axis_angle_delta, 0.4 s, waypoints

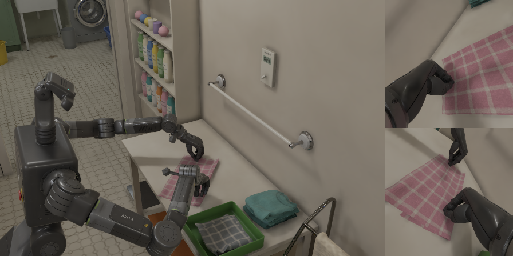R 570 -66 755, 3 4 -100, 68 73 5, 0, tips 15 45 123, 22 50 126, 7 47 125, -12 47 122, -28 49 109. L 687 160 755, 6 -3 -100, -88 48 -6, 0, tips 13 -47 123, 21 -51 126, 4 -50 125, -12 -47 122, -28 -49 109. Base. Camera 1 -1249 1841, 37 78 -50, 90 -44 -2

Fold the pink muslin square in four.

right position: 0.2 -0.7 -0.2; rotation: 0.01 0.01 1.00 8.1; thumb: 0.3 2.8 -1.5; index: -0.3 -1.8 -0.8; middle: -0.2 -0.8 -0.4; little: 0.0 0.0 0.0
left position: -5.1 1.4 -0.3; rotation: 0.01 0.07 1.00 8.4; thumb: 0.6 -2.5 -1.4; index: -0.1 1.8 -0.8; middle: 0.1 0.6 -0.3; ring: 0.0 0.0 0.0; little: 0.0 0.0 0.0
base: 0.0 0.0 0.0
